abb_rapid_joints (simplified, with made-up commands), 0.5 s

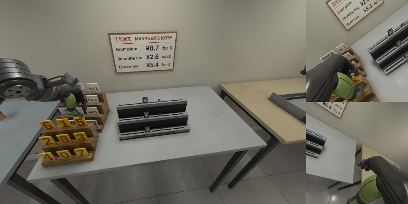R joints 139 67 -91 102 -84 98 -144, 412 -336 474, 0 0 -100, 100 0 0, 96, tips 15 -12 123, 21 106 124, 4 106 125, -13 107 122, -28 104 102. L joints 113 83 -91 129 76 -80 60, 414 324 297, 6 -9 -99, -98 -20 -4, 14, tips 15 -26 124, 16 -68 125, 7 -43 75, -10 -40 66, -22 -39 60. Torso joints 473. Base. Head 9 37. Camera 108 13 605, 79 12 -61, 15 -99 0
T_ROB_R: MoveAbsJ [138.6,67.1,-91.4,102.2,-83.5,98.1,-144.4], v10, fine, tool0;
T_ROB_R: g_MoveTo 96.0;
T_ROB_R: Set_thumb [14.9,-12.0,123.1];
T_ROB_R: Set_index [21.1,105.6,124.2];
T_ROB_R: Set_middle [3.9,106.3,125.3];
T_ROB_R: Set_ring [-12.5,106.7,121.6];
T_ROB_R: Set_little [-28.2,104.3,102.2];
T_ROB_L: MoveAbsJ [113.1,83.2,-90.7,128.9,75.7,-79.9,60.0], v10, fine, tool0;
T_ROB_L: g_MoveTo 14.3;
T_ROB_L: Set_thumb [15.3,-26.1,124.1];
T_ROB_L: Set_index [15.6,-67.7,125.3];
T_ROB_L: Set_middle [6.5,-43.1,74.6];
T_ROB_L: Set_ring [-9.7,-40.4,65.7];
T_ROB_L: Set_little [-21.6,-38.9,59.5];
Set_torso [472.5];
Set_base [0.0,0.0,0.0];
Set_head [8.6,37.3];

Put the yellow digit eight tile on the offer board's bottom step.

T_ROB_R: MoveAbsJ [138.5,67.0,-91.4,102.1,-83.6,98.1,-144.4], v10, fine, tool0;
T_ROB_L: MoveAbsJ [111.1,98.8,-100.0,121.6,72.2,-65.5,44.6], v300, fine, tool0;
T_ROB_L: g_MoveTo 14.4;
T_ROB_L: Set_thumb [15.2,-26.1,124.1];
T_ROB_L: Set_index [15.5,-68.0,125.3];
T_ROB_L: Set_middle [6.5,-43.1,74.8];
T_ROB_L: Set_ring [-9.7,-40.5,65.5];
T_ROB_L: Set_little [-21.4,-38.9,59.5];
Set_base [0.0,0.2,0.0];
